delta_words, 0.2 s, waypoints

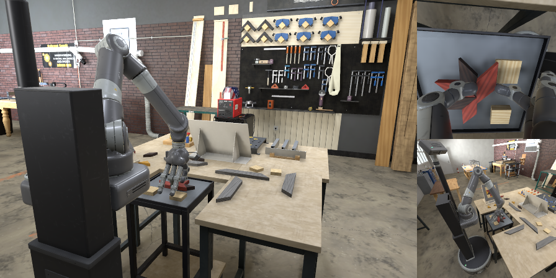R -131 501 1165, 0 100 -5, -38 -5 -92, 32, tips 0 -29 158, 30 116 164, 0 26 160, -30 115 165. Base. Camera 543, 0 24 97, 100 -1 0

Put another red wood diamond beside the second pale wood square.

R right 1 down 1 near 1 tipaway 0 close 4t500501499i500503498m500497499
